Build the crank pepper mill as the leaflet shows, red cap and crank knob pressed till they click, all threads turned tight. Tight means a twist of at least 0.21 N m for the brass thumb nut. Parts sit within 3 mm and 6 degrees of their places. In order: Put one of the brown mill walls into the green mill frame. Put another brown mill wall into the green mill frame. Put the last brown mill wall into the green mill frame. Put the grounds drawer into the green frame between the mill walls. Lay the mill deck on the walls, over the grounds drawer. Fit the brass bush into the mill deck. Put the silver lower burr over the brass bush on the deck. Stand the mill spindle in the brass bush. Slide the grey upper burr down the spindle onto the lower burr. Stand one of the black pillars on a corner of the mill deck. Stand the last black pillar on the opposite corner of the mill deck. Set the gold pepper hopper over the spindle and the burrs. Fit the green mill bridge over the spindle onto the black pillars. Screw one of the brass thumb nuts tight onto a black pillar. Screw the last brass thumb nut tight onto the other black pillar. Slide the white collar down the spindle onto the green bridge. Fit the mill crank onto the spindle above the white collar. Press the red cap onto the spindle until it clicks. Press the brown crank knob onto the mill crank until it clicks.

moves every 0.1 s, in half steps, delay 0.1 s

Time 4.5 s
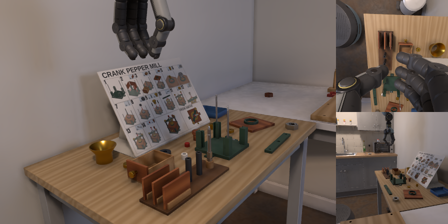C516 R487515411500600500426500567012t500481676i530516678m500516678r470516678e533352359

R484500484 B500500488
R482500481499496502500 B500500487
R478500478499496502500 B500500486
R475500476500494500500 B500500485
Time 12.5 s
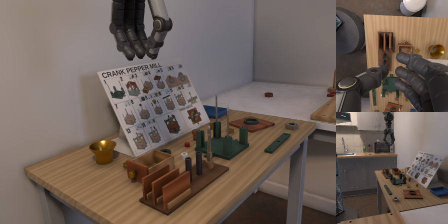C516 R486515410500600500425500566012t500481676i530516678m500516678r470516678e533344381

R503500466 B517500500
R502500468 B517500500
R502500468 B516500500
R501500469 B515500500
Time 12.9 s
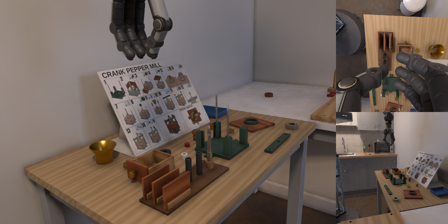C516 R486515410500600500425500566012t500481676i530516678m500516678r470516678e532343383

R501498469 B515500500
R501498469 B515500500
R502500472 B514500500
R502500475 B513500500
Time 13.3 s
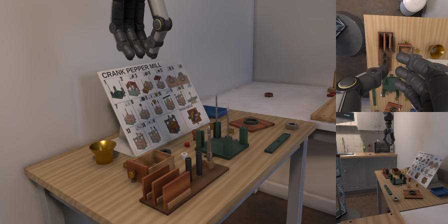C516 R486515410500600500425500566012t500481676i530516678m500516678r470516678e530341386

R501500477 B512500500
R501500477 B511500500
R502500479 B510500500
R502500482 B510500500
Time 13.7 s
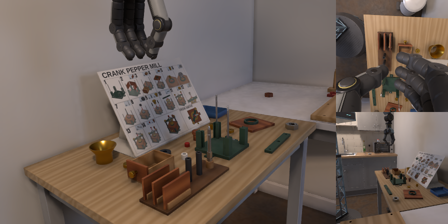C516 R486515410500600500425500566012t500481676i530516678m500516678r470516678e529341388

R501498484 B509500500
R503500485 B508500500
R502500487 B506500500
R501500488 B505500500
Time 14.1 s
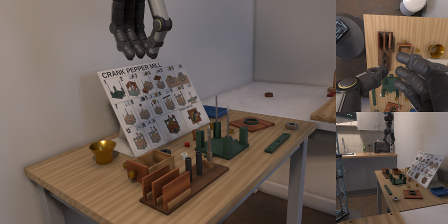C516 R486515411500600500425500566012t500481676i530516678m500516678r470516678e529340390

R501498491 B504500500
hold
R501500498 B502500500
R499500497
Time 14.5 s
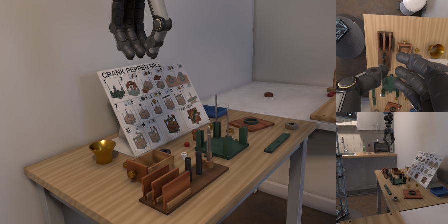C516 R486515410500600500425500566012t500481676i530516678m500516678r470516678e528340390

hold
hold
hold
hold
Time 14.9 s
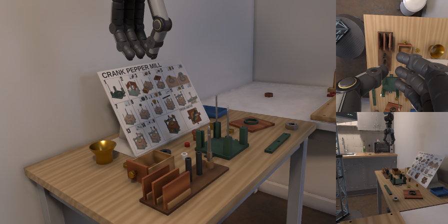C516 R486515410500600500425500566012t500481676i530516678m500516678r470516678e528340390

R500504500
R500514500e500514500
R500524500e501524498
R503532499e503534499
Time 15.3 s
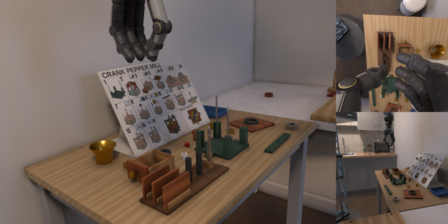C516 R486518410500600500425500566012t500481676i530516678m500516678r470516678e528343390

R502540501e500540500
R502550501e496548502
R500552500e496550502
R500550500e496550502
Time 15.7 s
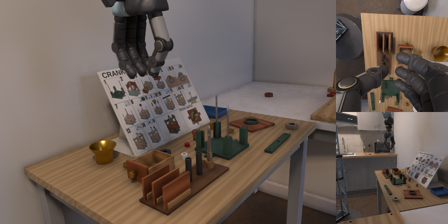C516 R486528410501600500425500566012t500481676i530516678m500516678r470516678e527352391

R501542498e500544500
R501540498e501540498
R501540498e501542498
R502544501e500544500
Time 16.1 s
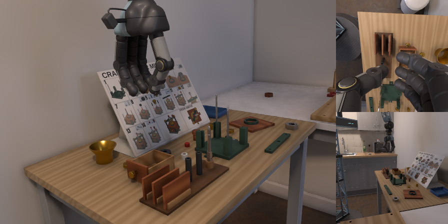C516 R486536410500600500425500566012t500481676i530516678m500516678r470516678e527359391

R502544501e499544502
R500542500e499542502
R500540500e500540500
R500538500e501540498
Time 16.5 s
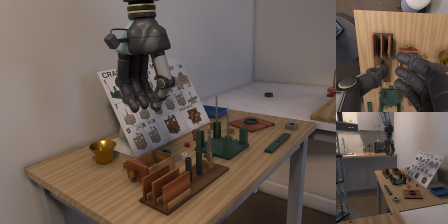C516 R486545410500600500425500566012t500481676i530516678m500516678r470516678e527368391

R500540500e501542498
R500542500e500544500
R503542499e500542500
R502542501e500540500
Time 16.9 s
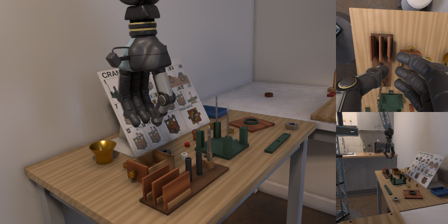C516 R486554410501600500425500566012t500481676i530516678m500516678r470516678e527377391

R500540500e500542500
R500540500e500542500
R500538500e503540499
R501542498e500542500
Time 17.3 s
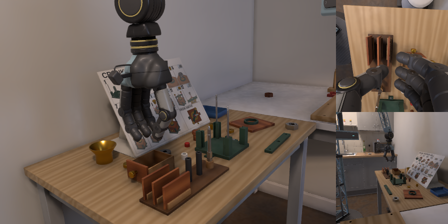C516 R486564410501600500425500566012t500481676i530516678m500516678r470516678e527388391

R501542498e500542500
R500542500e500542500
R502540501e503542499
R502534501e506538499
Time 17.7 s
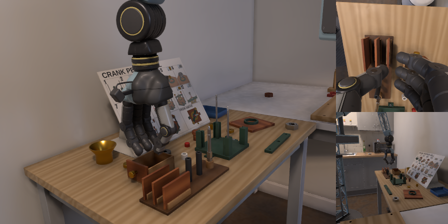C516 R486573410500600500425500566012t500481676i530516678m500516678r470516678e527397391

R502526501e507528497
R500514500e503516499
hold
hold
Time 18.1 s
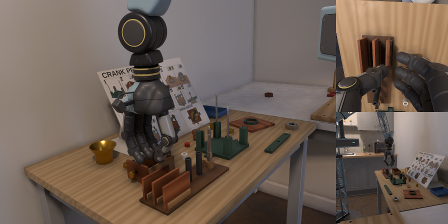C516 R486576410500600500425500566012t500481676i530516678m500516678r470516678e528401390

hold
hold
R500502493
R499504487
R498510489
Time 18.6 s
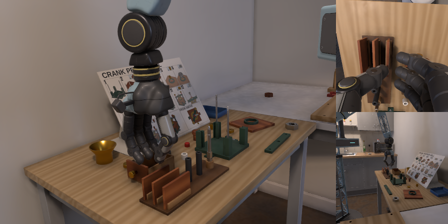C516 R486576410500600500425500566012t500481676i530516678m500516678r470516678e528401390

R497516493499502502500
R499514497
hold
hold
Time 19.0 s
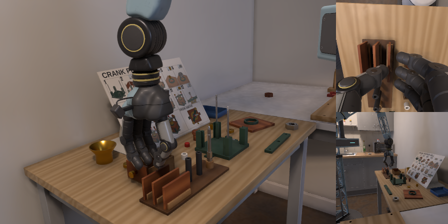C516 R485579408500600500426500567012t500481676i530516678m500516678r470516678e527403390

hold
R504512498500498500500
R507526497500496500500
R507530497
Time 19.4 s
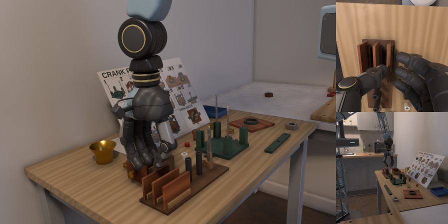C516 R486580408500600500425500567012t500481676i530516678m500516678r470516678e526403390

R503524499
R500516500
R499510502
R499506502
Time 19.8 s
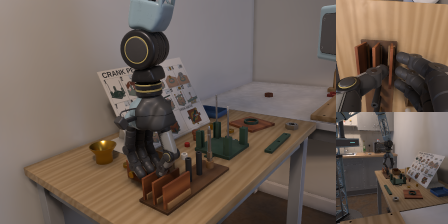C516 R486585408500600500425500566012t500481676i530516678m500516678r470516678e524407392

R500506500
hold
hold
hold
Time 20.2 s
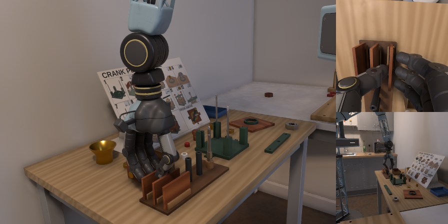C516 R486586408500600500425500566012t500481676i530516678m500516678r470516678e523408392

Rt500503500i500497500m500497500r500497500
Rt500505500i500495500m500495500r500495500
hold
Rt500505500i500495500m500495500r500495500
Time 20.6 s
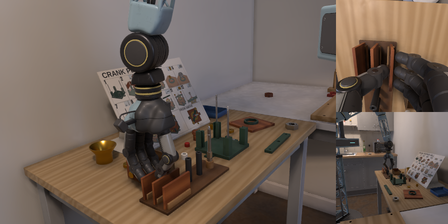C516 R486586408500600500425500566005t500485676i530513678m500513678r470513678e523408392

Rt500501500i500495500m500495500r500495500
Ri500499500m500499500r500499500
Rt500506497i500498498m500498498r500498498
Rt500512495i500496498m500496498r500496498
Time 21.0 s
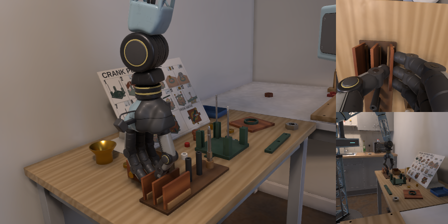C516 R486586408500600500425500566004t500484676i530511679m500511679r470511679e523408392

Rt500516493i500494497m500494497r500494497
Rt500514494
Ri500493497m500493497r500493497
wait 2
R501476503
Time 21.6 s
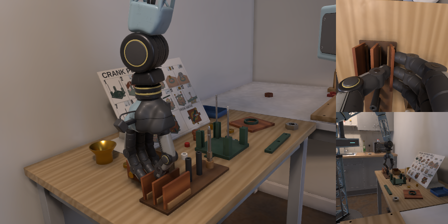C516 R486586408500600500425500566001t500487675i530511678m500511678r470511678e523408392

R503454507
R515436524
R529434546502500501500
R543442577
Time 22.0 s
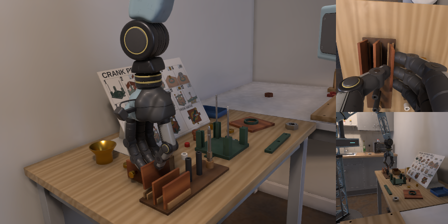C516 R487578410500600500425500566001t500487675i530511678m500511678r470511678e528402392

R556458595502500501500
R560472608502500504500
R561480610
R564486610503500502500
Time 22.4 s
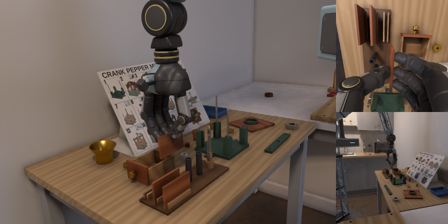C516 R499568431497600502425497566001t500487675i530511678m500511678r470511678e545394405

R564490613503500502500
R564494613503500502500
R564498610502500504500
R559500602502502504500
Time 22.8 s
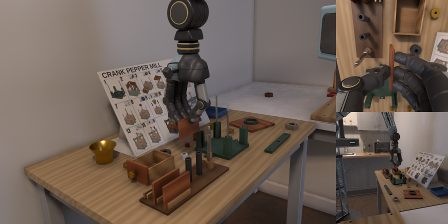C516 R511566452496600504424495565001t500487675i530511678m500511678r470511678e555394415

R555500594503502502500
R548502580
R538504566502500501500
R527510549
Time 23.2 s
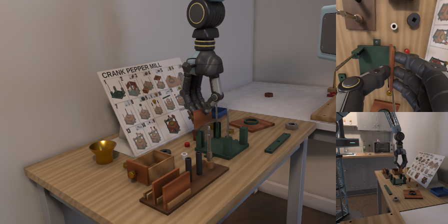C516 R524567474494600505425493566001t500487675i530511678m500511678r470511678e568398428

R519514532502500501500
R509510516
hold
hold
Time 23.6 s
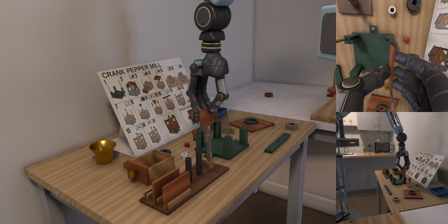C516 R527569480494600505425492566001t500487675i530511678m500511678r470511678e570400431

hold
hold
R498504499502500501500
R498510499502498501500
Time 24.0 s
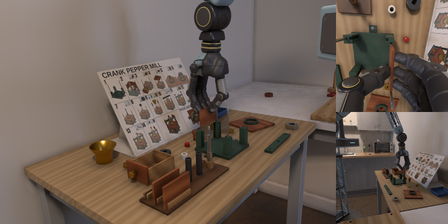C516 R527569480494600506425491566001t500487675i530511678m500511678r470511678e570400431

R498512499
R500510500
R501510498
R501510498
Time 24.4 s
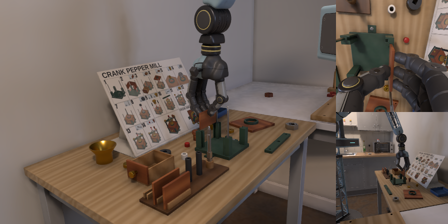C516 R527571480493600506425491565001t500487675i530511678m500511678r470511678e569401432

R500510500
R500510500
hold
hold
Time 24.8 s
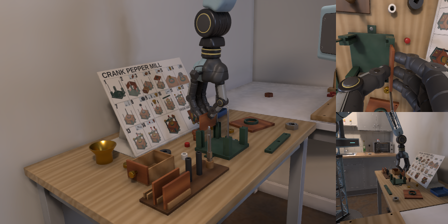C516 R527573479493600506425491565001t500487675i530511678m500511678r470511678e569403433

hold
R500516500
R500536500
R500548500
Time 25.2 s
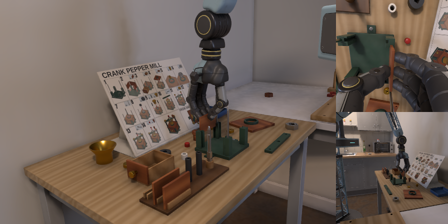C516 R527575480493600506425491565001t500487675i530511678m500511678r470511678e568403433

R500546500
R500534500
R500526500
hold
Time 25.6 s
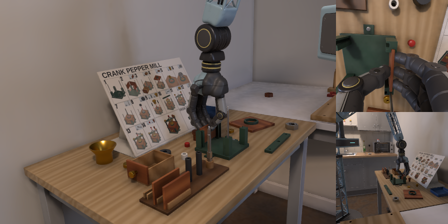C516 R527585480493600506425491565001t500487675i530511678m500511678r470511678e565411437

hold
hold
hold
R500500500500502500500t500510496i500495498m500495498r500495498
Rt500503498i500498499m500498499r500498499
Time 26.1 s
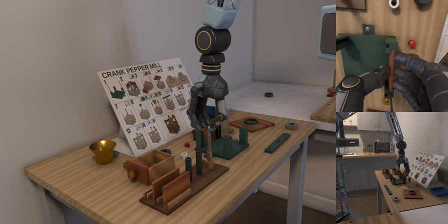C516 R527585480493600506425491565001t500487675i530511678m500511678r470511678e565412437

R501498498t500499500i500501500m500501500r500501500
R501492498
R501474498t500499500i500501500m500501500r500501500
R497456493i500501500m500501500r500501500
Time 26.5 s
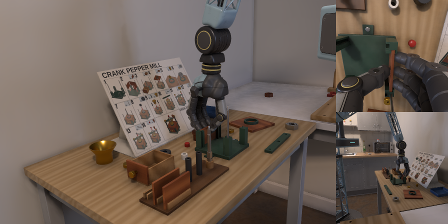C516 R527585480493600506425491566004t500485676i530512678m500512678r470512678e565411437

R488438475t500497500i500503500m500503500r500503500
R478430450498498499500
R466434422497500498500
R455448398497500498500i500502500m500502500r500502500
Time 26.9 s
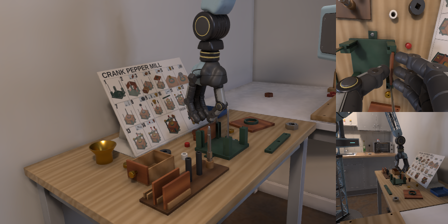C516 R524573474493600506425491565008t500483676i530514678m500514678r470514678e566401430

R448466383498500496500t500499500
R447478378496500495500
R447488378
R447494378495500497500
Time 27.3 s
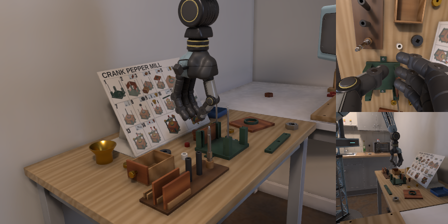C516 R514565451495600504425493566011t500482676i530516678m500516678r470516678e556392414

R447500378
R447506378497500498500
R449514382498500496500
R452522388498500496500
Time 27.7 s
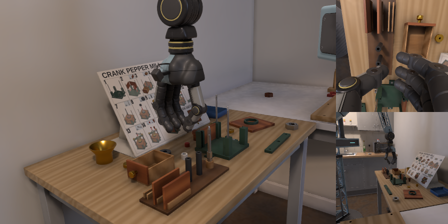C516 R503564426497600502425496566012t500482676i530516678m500516678r470516678e545389399

R460536406497500498500
R470544427
R481548456
R488544475498500499500
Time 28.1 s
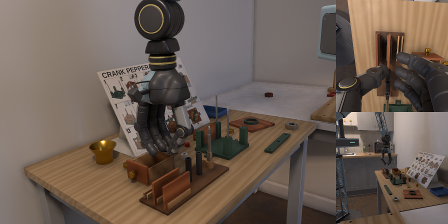C516 R494571405499600501425499566012t500482676i530516678m500516678r470516678e533394387

R497528491
R499510497
hold
hold
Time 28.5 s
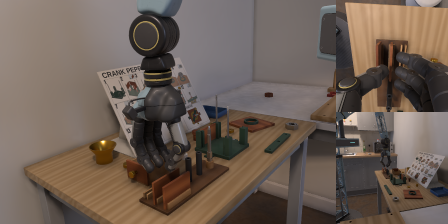C516 R492578402500600500425500566012t500482676i530516678m500516678r470516678e528399387

R501514503
R502528504
R501534503
R499528502499500502500
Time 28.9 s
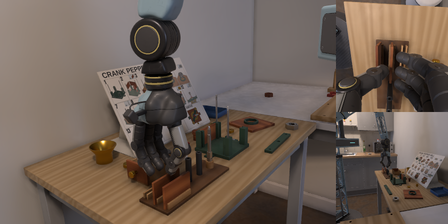C516 R492581402500600500425500566012t500482676i530516678m500516678r470516678e525403388

R500518500
R501510503
R498506503
R496504502
